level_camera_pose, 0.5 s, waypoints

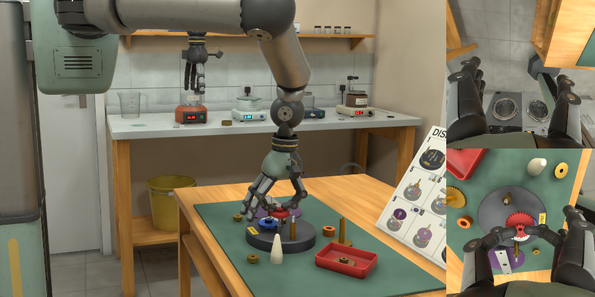R 132 381 1037, -5 100 -2, -96 -6 -27, 9, tips 0 -15 128, 23 77 145, 0 12 131, -23 77 145. L -91 154 1670, 0 100 0, 28 0 -96, 126, tips 0 76 145, 23 -74 147, 0 -74 147, -23 -74 147. Base. Camera 1320, 0 22 98, 100 -1 0
R533595509495600498404494473009t500500500i500500500m500500500r500500500 L477539668500600500528500404126t500500500i500500500m500500500r500500500 B500500500

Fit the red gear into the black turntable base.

R533597509495600498404494474000t500505497i500501500m500490495
